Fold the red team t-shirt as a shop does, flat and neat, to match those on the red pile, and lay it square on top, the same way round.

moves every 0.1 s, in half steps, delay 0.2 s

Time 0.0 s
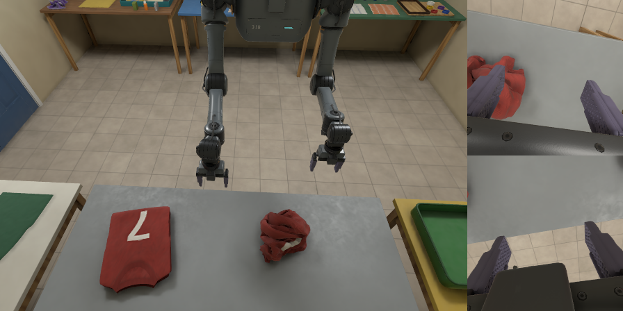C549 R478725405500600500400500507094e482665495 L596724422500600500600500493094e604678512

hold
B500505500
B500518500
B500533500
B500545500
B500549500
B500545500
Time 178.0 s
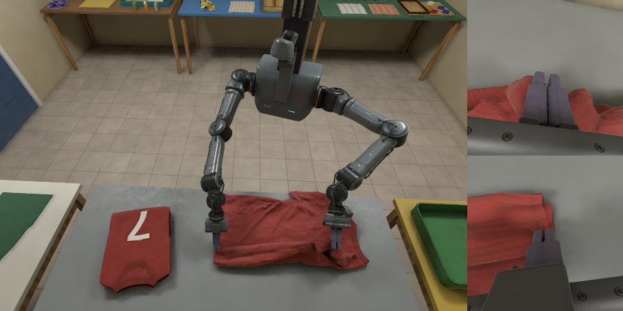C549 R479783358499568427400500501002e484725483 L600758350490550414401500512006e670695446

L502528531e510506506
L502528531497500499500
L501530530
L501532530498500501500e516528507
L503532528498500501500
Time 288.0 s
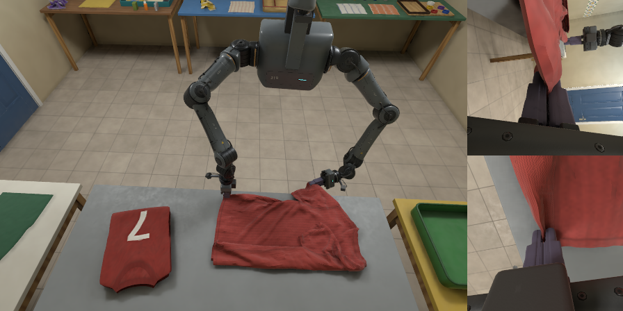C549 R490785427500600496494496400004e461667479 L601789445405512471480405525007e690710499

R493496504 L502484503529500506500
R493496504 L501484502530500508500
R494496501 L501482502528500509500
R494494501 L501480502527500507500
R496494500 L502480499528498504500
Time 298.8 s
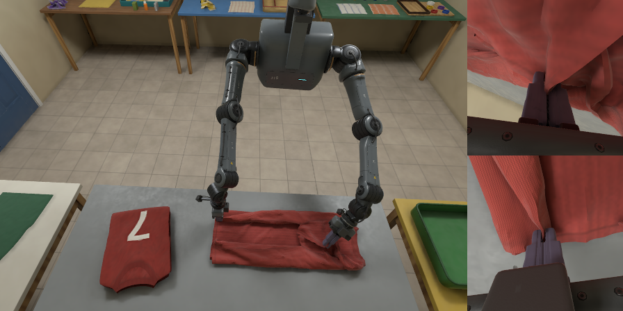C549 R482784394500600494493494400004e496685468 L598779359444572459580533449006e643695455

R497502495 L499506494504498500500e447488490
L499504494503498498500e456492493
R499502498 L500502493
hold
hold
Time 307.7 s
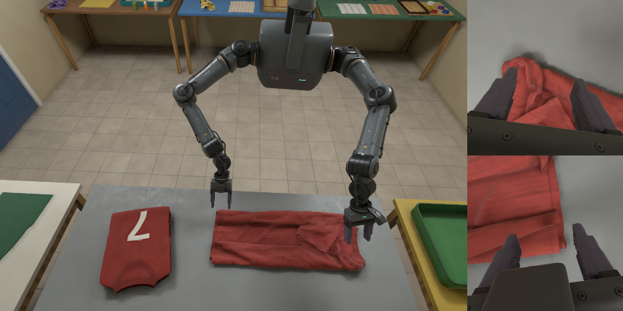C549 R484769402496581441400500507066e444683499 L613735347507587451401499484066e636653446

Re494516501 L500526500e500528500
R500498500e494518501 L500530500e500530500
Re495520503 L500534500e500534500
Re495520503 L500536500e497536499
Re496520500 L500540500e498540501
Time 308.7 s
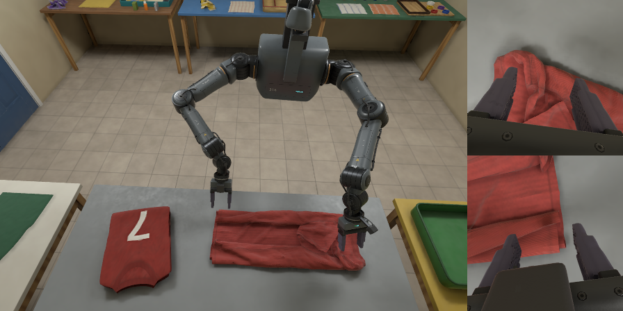C549 R484769402496581441400500507066e441694500 L613754347507587451401499484066e636672446

Re497524499 L500538500e500540500
Re499522498 L500536500e500538500
Re499520498 L500534500e500534500
Re499520498 L500530500e500530500
R500502500e499516498 L500524500e500526500
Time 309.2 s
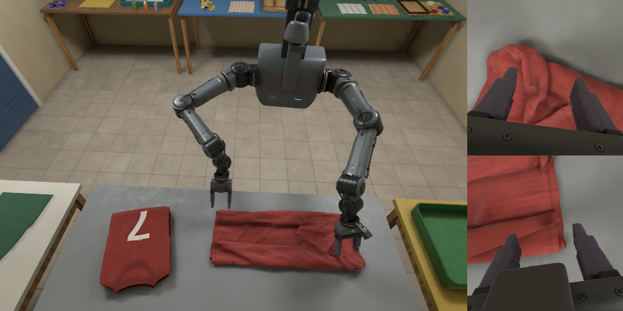C549 R484768402496581441400500507066e440701500 L613765347507587451401499484066e637683446

Re499512498 L500520500e502520499
L500516500e500514500
L500512500e497510499
L500508500e497506499
L500502500e499506498
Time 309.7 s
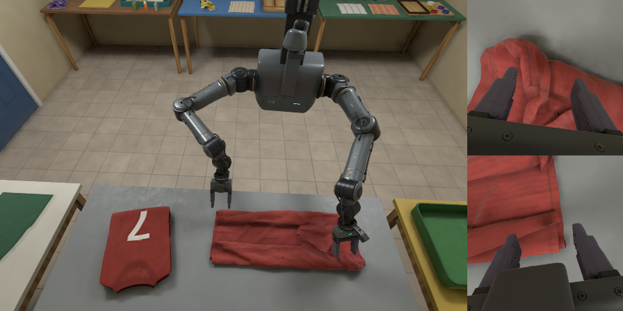C549 R484769402496581441400500507066e439704500 L613771347507587451401499484066e636688446

hold
hold
hold
L498500501500500500494
L496500500
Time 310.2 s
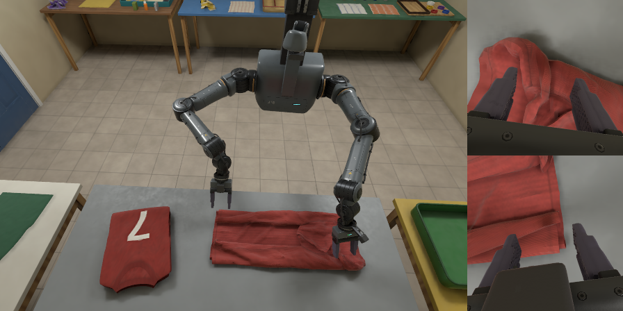C549 R484769402496581441400500507066e440704500 L613771347507587451401500484066e637689446

L492500498500500500477
L486502499
L483502499500500500467
L482500497
L482498497500500500482
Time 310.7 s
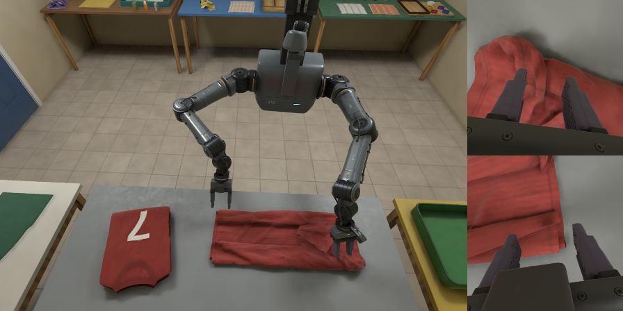C549 R484769402496581441400500507066e440704500 L610771346507587451401499484031e634690446

L483500499
L484502500
L486504499
L487508498
L487512498
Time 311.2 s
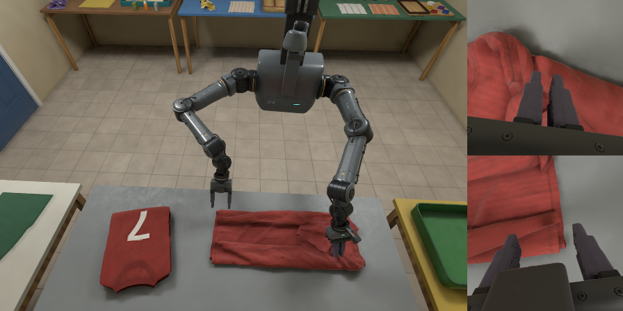C549 R484769402496581441400500507066e440704500 L605771346507587451401499484013e629691446

L487514498
L490514499
L496510500
L498506501
hold
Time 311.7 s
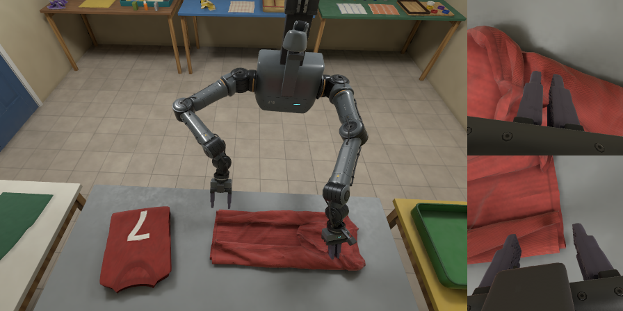C549 R484769402496581441400500507066e440704500 L603775346507587451401499484013e626694446

hold
hold
L500508500
L500518500
L500528500
L499530498
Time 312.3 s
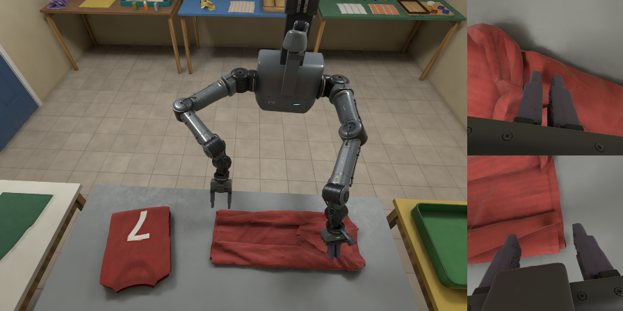C549 R484769402496581441400500507066e440704500 L603777346507587451401500484013e625695446

L502528499
L504520500
L514512501
L526508501
L534506498
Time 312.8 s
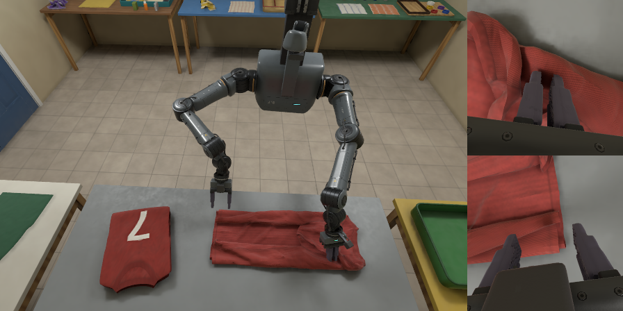C549 R484769402496581441400500507066e440704500 L604783346507587451401500484013e625700446

L537504499
L535502500
L532500499
L531500500
L531500500
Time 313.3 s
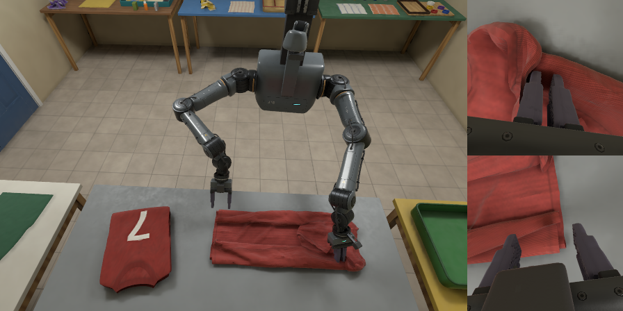C549 R484769402496581441400500507066e439704500 L613784346507587451401500484013e633699446

L532500499
L532500499
L532500499
L531500500
L532500499
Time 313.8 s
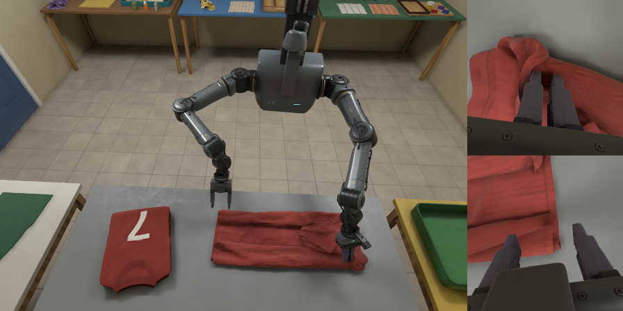C549 R484769402496581441400500507066e439704500 L622784345507587451401499484013e639698446

L531500498
L525500499
L518500499
L509500499
hold
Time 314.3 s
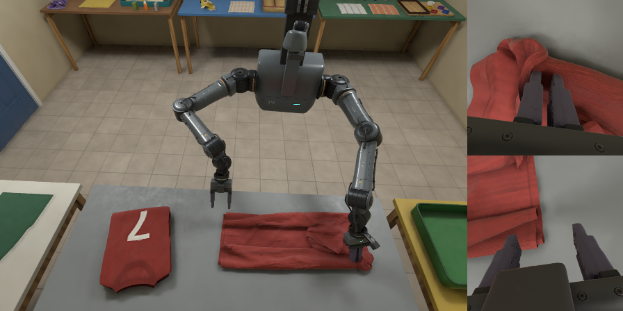C549 R484769402496581441400500507066e440704500 L629784345507587451401499485013e644697447

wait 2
R507506496
R515514494502498499500
R522522489 L503500501
R527526486501498497500
R529528485502496496500
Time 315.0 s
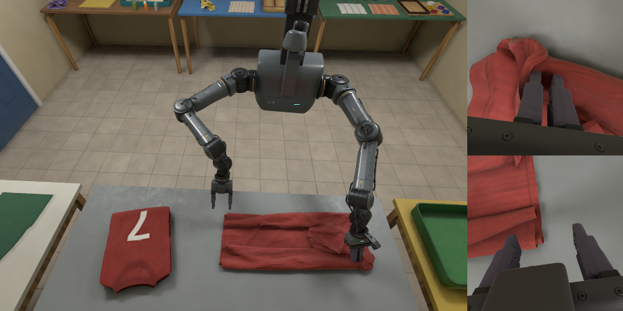C549 R486771401497581442400501506066e441705498 L629784345507587451401499484013e644697447

R527526486502496496500
R522520487
R515516491
R508510498
hold
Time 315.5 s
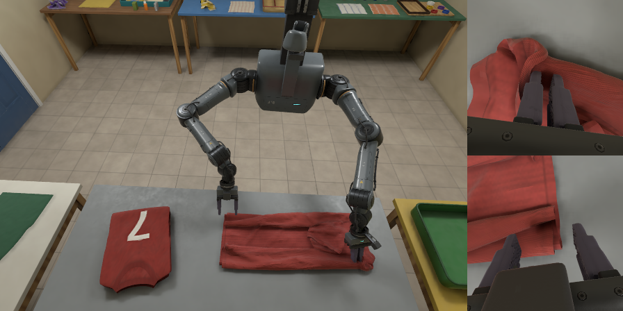C549 R493777397500582443400503504066e445709493 L629784345507587451401499484013e644697447

R500500500
hold
hold
hold
R500504500
R500508500
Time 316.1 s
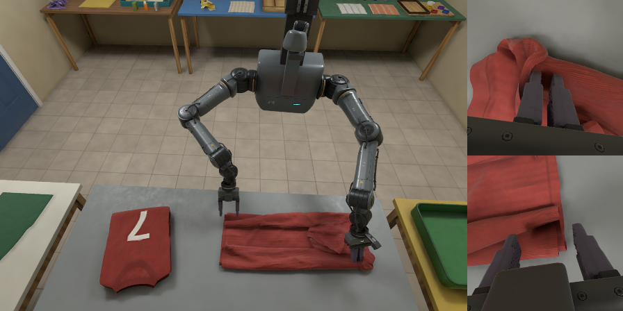C549 R493778397500582443400503504066e446709493 L630784345507587451401499484013e644697447

R500512500499498498500
R502512499
R500512500
R502510499
R500512500
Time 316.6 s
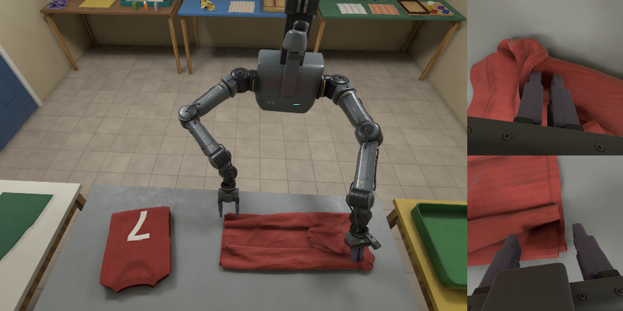C549 R494781397501582442400504503066e446711494 L629784345507587451401499484013e644697447

R500512500
R500512500
R502510499
R502510499
R502512499
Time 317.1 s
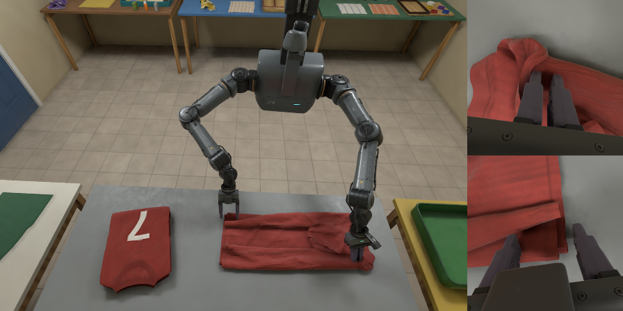C549 R494784396501582442400504503066e446712494 L629784345507587451401499484013e644697447

R501512502
R501510502
R500512500
R501500502
hold
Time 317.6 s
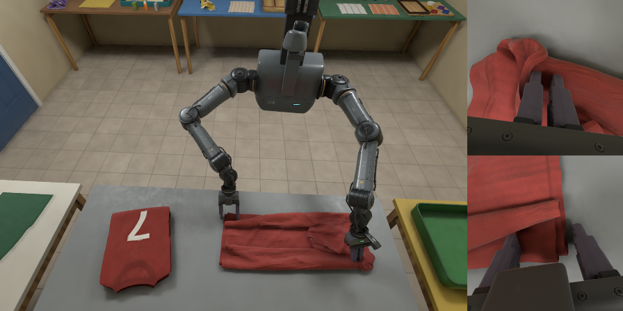C549 R494786396502581442400504503066e446713494 L629784345507587451401499484013e644697447

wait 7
R502502499500500500494
hold
R500504500
hold
hold
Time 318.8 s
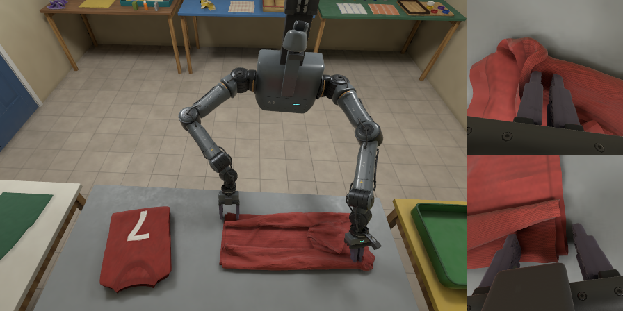C549 R494786396502582442400504503066e446713494 L629784345507587451401499484013e644697447

hold
R499504498501500502492
hold
R498504501
hold
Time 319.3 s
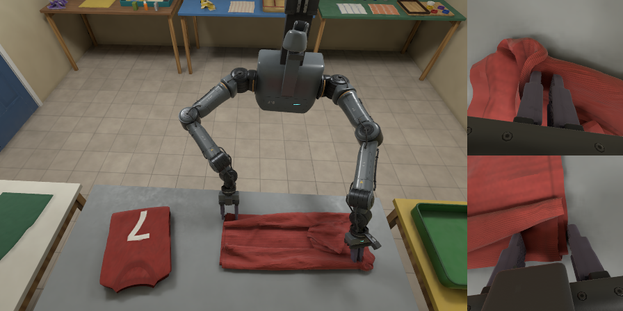C549 R494786396502582442400504503052e446713493 L630784345507587451401499484013e644697447

R498504501501500502493
hold
hold
hold
R497506499500500500492
hold
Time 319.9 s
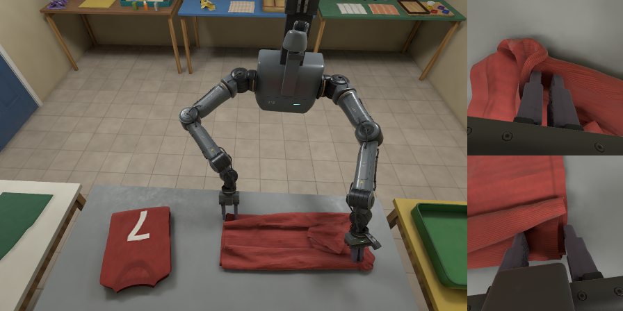C549 R494786396502582442400504503046e447713493 L629784345507587451401499484013e644697447

hold
R497504502
R497504502501502502493
R496506500
R496506500501500502500
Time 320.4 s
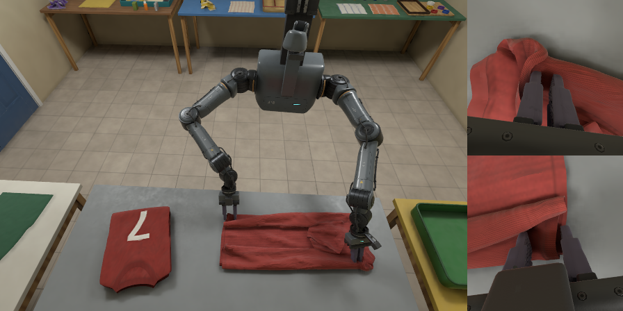C549 R494786396502581442400505503032e446713494 L630784345507587451401499484013e644697447

hold
R497506502501500502492
hold
hold
hold
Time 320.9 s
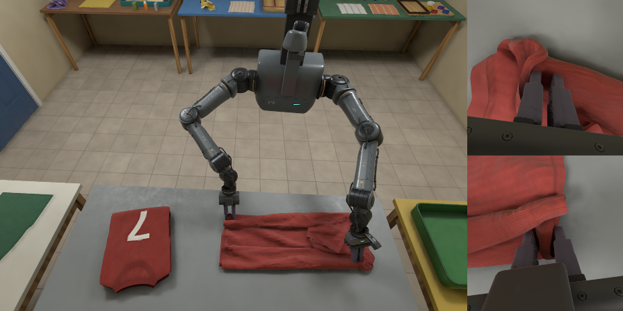C549 R494786396502581442400505503024e447713494 L630784345507587451401499484013e644697447

R495506503501500502492
hold
hold
R497506502
R497506502501502502492
R497506502501502502492
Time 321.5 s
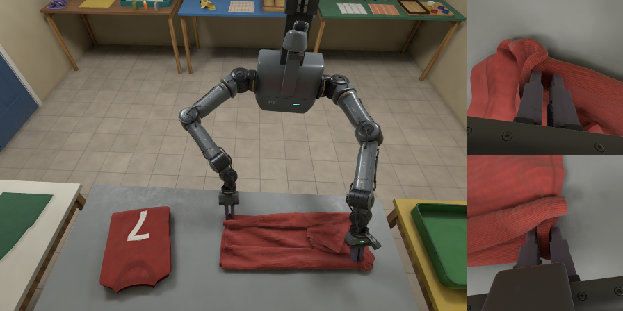C549 R494786396502581442400505502017e446713494 L630784345507587451401499484013e644697447

R498506501501500502495
R498506501501500502495
R499506503
hold
hold
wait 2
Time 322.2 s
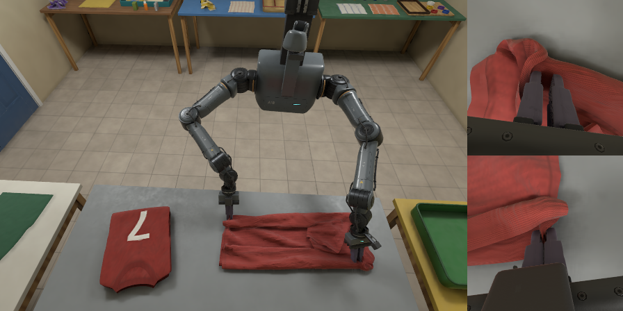C549 R494786396501581442400504503005e446713493 L629784345507587451401499484013e644697447

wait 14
L501496502
L503490501
L507486500
L508484502
L510488501501500502500
L512492500500500504500
L514494501500500507500
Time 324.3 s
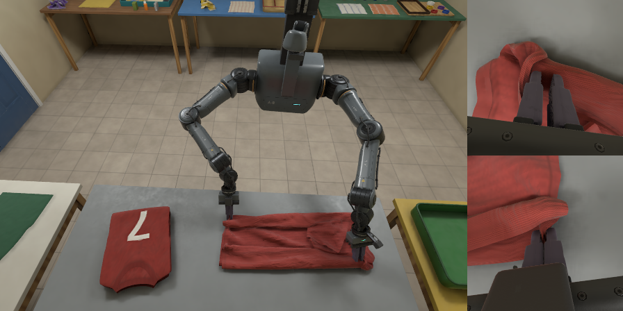C549 R494786396501581442400504503005e447713494 L631781345507587451401499484013e646695447

L516496500500500507500
L518498499501500509500
L519500500501500509500
L519500500501500509500
L516502500501500509500
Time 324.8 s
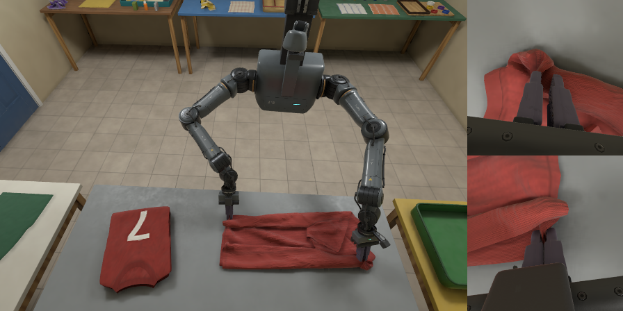C549 R494786396501581442400504503005e446713493 L635780345501587451402492484013e652695448

L516502500501500509500
L515504502501500509500
L517506501501500509500
L514508501501500509500
L513506499501500506500
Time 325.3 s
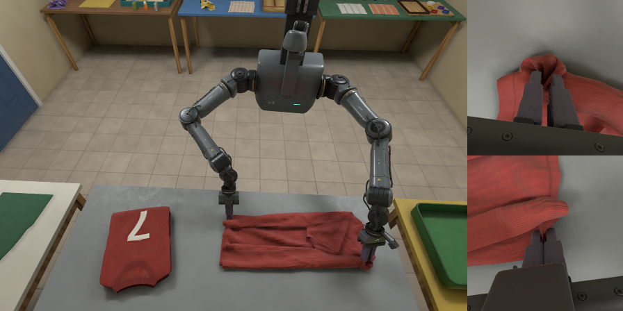C549 R494786396501581442400504503005e446713494 L639780345493587452403484484013e656696449

L510506501500500504500
hold
hold
hold
L500500500
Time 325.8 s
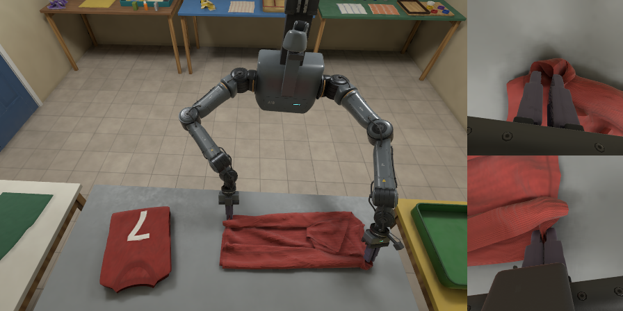C549 R494786396501581442400504503005e446713494 L642782345489587452403479484013e657697450

hold
L501498502
L501492502
L501486502
L500478500
L501472502500502500504
L502472503
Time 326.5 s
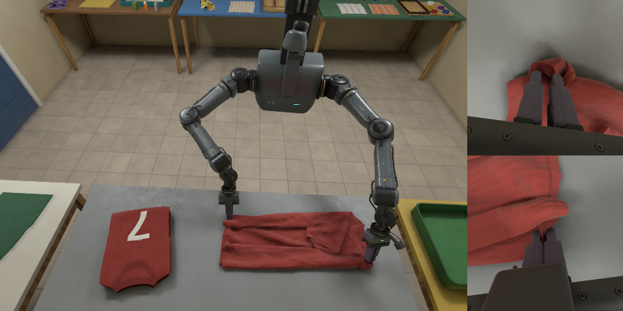C549 R494786396501581442400504503005e446713493 L642779345489587452403479484013e658695450

L502472503501500495525
L499474505500500488500
L494474506499500482540
L493478511499500479534
L488478512499500479530
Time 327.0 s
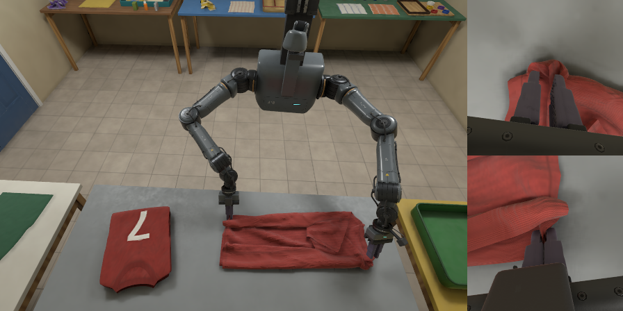C549 R494786396501581442400504503005e446713493 L641771345494587452402485485031e658689450

L492482510500500484500
L494488506499500491500
L498496504500500496500
hold
hold
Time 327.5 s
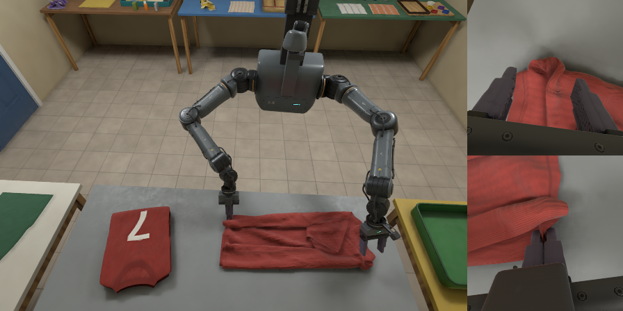C549 R494786396501581442400504503005e446713493 L639766347507587451401499485068e656685450

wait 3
L499502503
hold
hold
R501504502
R501500502
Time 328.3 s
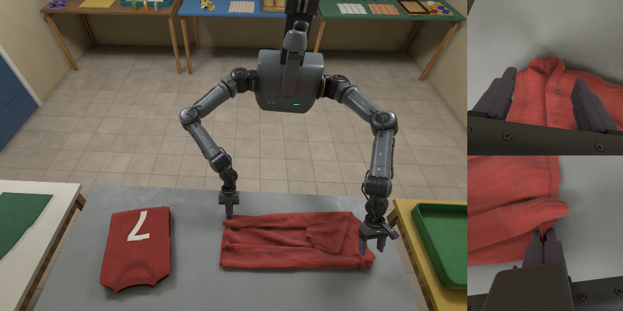C549 R494786396501581442400504503005e446713493 L639767348507587451401499485068e656685450

R499494503
R500488500
R499486498
R499490498
R500494500
hold
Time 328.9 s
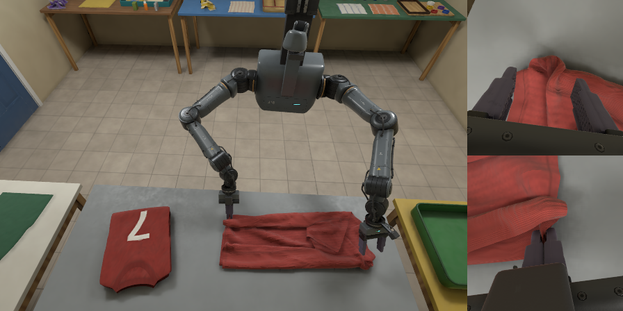C549 R494783396501582442400504503005e446712493 L639767348507587451401499485068e656685450

hold
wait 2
R502500499
R504500500 B500498499
R506500499 B500497499
R506500499500498500500 B500497499
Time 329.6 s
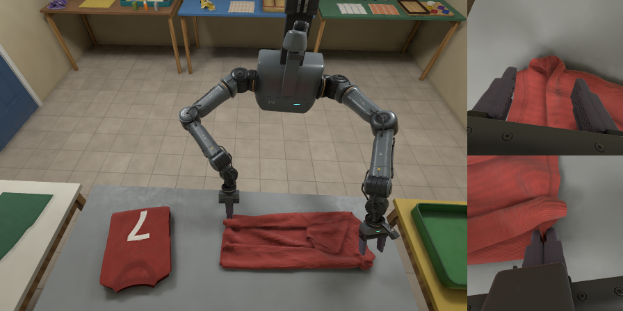C549 R494783396501582442400504503005e446712493 L639767348507587451401499485068e656685450

R511500498 B500496498
R515502498 B501495498
R515500498 B501495498
R516500495 B500494498
R520500495500498500500 B500493497
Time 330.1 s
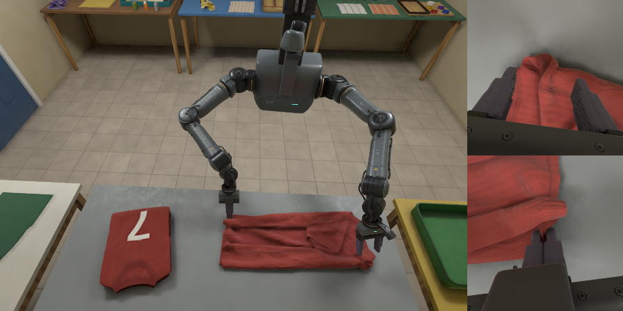C549 R494783396501582442400504503005e445713492 L635767347507587451401499486068e653685449

R522502498 B501492497
R521500497 B501492497
R525498495500498500500 B501491496
R527500495 B501491496
R527500495 B501490496
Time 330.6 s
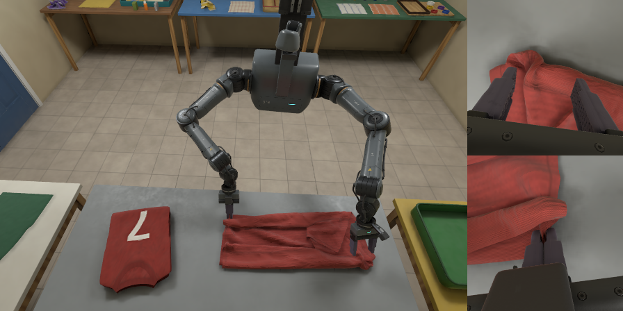C549 R494783396502582442400504503005e443714491 L628767347506587451401499487068e647685449

R532500495500498500500e518496483 B501489496
R532500495 B501488495
R534500494500498500500 B501488495
R535500496500498500500 B501488495
R539500495500498500500 B501487495
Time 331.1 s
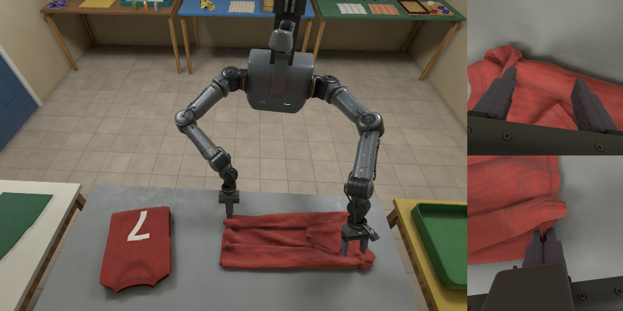C549 R494783396501582442400504503005e441714489 L618767346505587451401499489068e639685448

R540500493500498500500 B502486495
R540498493500498500500 B502486494
R540498493500498500500 B502486494
R542500496500496500500 B502485494
R545502497e527494479 B502485494
